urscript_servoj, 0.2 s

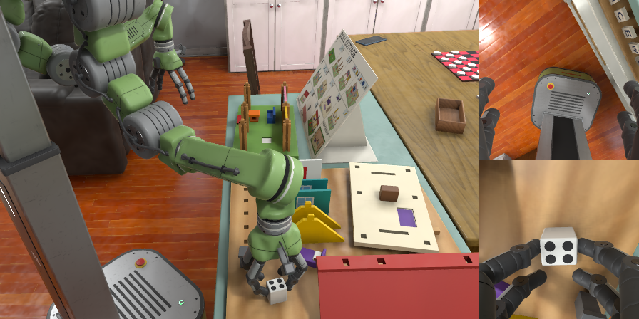R joints 85 -23 65 59 136 125 -98, 111 -577 48, 0 0 -100, -86 52 0, 31, tips 19 -23 146, 18 24 146, -18 22 146, -18 -22 146. L joints -13 -38 78 73 121 147 -126, 400 123 128, 0 0 -100, 17 -98 0, 126, tips 18 74 147, 18 -74 147, -18 -74 147, -18 74 147. Torso joints 701. Base. Camera -265 -899 679, 56 60 -57, 71 -70 -4
servoj([1.4908, -0.4043, 1.1314, 1.0250, 2.3774, 2.1777, -1.7096]) # right
rq_move(192) # right
set_thumb([0.019, -0.023, 0.146]) # right
set_index([0.018, 0.024, 0.146]) # right
set_middle([-0.018, 0.022, 0.146]) # right
set_ring([-0.018, -0.022, 0.146]) # right
servoj([-0.2234, -0.6623, 1.3538, 1.2656, 2.1121, 2.5612, -2.2049]) # left
rq_move(0) # left
set_thumb([0.018, 0.074, 0.147]) # left
set_index([0.018, -0.074, 0.147]) # left
set_middle([-0.018, -0.074, 0.147]) # left
set_ring([-0.018, 0.074, 0.147]) # left
set_torso([0.701])
set_base([0.000, 0.000, 0.0000])

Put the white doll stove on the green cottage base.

servoj([1.4907, -0.4083, 1.1418, 1.0257, 2.3705, 2.1889, -1.7163]) # right
rq_move(227) # right
set_thumb([0.019, -0.007, 0.140]) # right
set_index([0.018, 0.001, 0.137]) # right
set_middle([-0.018, 0.002, 0.138]) # right
set_ring([-0.018, -0.002, 0.138]) # right
set_base([0.000, 0.000, -0.0001])
